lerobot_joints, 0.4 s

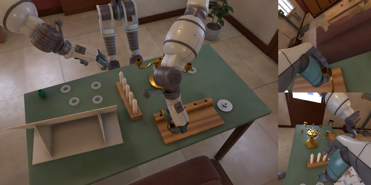R joints 124 66 -136 109 -44 40 136, 535 -264 262, -28 17 -94, 49 87 1, 64, tips 22 16 153, 33 100 155, 9 100 154. L joints 95 9 -116 56 66 -56 80, 885 -4 117, -11 0 -99, -95 -29 11, 17, tips 21 -35 153, 34 -73 154, 9 -72 154. Torso joints 550. Base. Camera 1267 -291 941, -58 20 -79, 32 95 0
{"right_j1.pos": 123.7, "right_j2.pos": 65.6, "right_j3.pos": -136.4, "right_j4.pos": 109.4, "right_j5.pos": -43.6, "right_j6.pos": 39.9, "right_j7.pos": 135.8, "right_grip.pos": 53, "right_thumb_x.pos": 21.7, "right_thumb_y.pos": 15.8, "right_thumb_z.pos": 153.5, "right_index_x.pos": 33.4, "right_index_y.pos": 99.7, "right_index_z.pos": 154.9, "right_middle_x.pos": 8.9, "right_middle_y.pos": 99.9, "right_middle_z.pos": 154.4, "left_j1.pos": 94.8, "left_j2.pos": 8.6, "left_j3.pos": -115.7, "left_j4.pos": 56.2, "left_j5.pos": 65.6, "left_j6.pos": -56.3, "left_j7.pos": 80.2, "left_grip.pos": 15, "left_thumb_x.pos": 21.2, "left_thumb_y.pos": -34.9, "left_thumb_z.pos": 152.6, "left_index_x.pos": 33.6, "left_index_y.pos": -73.3, "left_index_z.pos": 154.3, "left_middle_x.pos": 8.6, "left_middle_y.pos": -71.9, "left_middle_z.pos": 153.8, "t1.pos": 550.2, "forward.pos": 0.0, "left.pos": 0.0, "turn_left.pos": 0.0}

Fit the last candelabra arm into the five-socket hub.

{"right_j1.pos": 123.8, "right_j2.pos": 65.6, "right_j3.pos": -136.5, "right_j4.pos": 109.5, "right_j5.pos": -43.7, "right_j6.pos": 39.8, "right_j7.pos": 136.0, "right_grip.pos": 53, "right_thumb_x.pos": 21.8, "right_thumb_y.pos": 15.9, "right_thumb_z.pos": 153.5, "right_index_x.pos": 33.4, "right_index_y.pos": 99.6, "right_index_z.pos": 154.9, "right_middle_x.pos": 8.9, "right_middle_y.pos": 100.0, "right_middle_z.pos": 154.3, "left_j1.pos": 97.7, "left_j2.pos": 12.9, "left_j3.pos": -114.9, "left_j4.pos": 63.7, "left_j5.pos": 64.9, "left_j6.pos": -56.4, "left_j7.pos": 78.2, "left_grip.pos": 2, "left_thumb_x.pos": 23.3, "left_thumb_y.pos": -56.2, "left_thumb_z.pos": 146.0, "left_index_x.pos": 32.3, "left_index_y.pos": -62.6, "left_index_z.pos": 150.3, "left_middle_x.pos": 8.1, "left_middle_y.pos": -62.9, "left_middle_z.pos": 149.9, "t1.pos": 550.4, "forward.pos": 0.0, "left.pos": 0.0, "turn_left.pos": 0.0}
